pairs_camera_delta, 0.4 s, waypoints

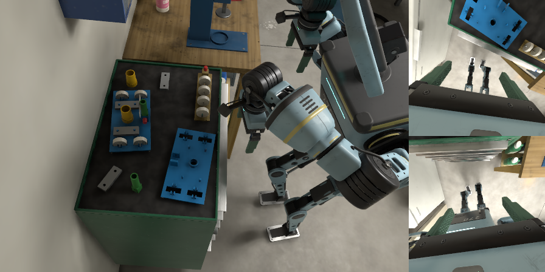R 291 -259 1033, -8 54 84, -14 -84 53, 110. L 116 -13 909, -8 54 84, -14 -84 53, 110. Base. Camera 1023, 7 -54 -84

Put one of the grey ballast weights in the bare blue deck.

R: position x=-3 y=+2 z=-1 rotation rx=+0.1 ry=+0.1 rz=-0.1 | L: position x=-3 y=+3 z=+0 rotation rx=+0.1 ry=+0.1 rz=-0.1 | base forward=+50 left=+36 turn_left=-2.2
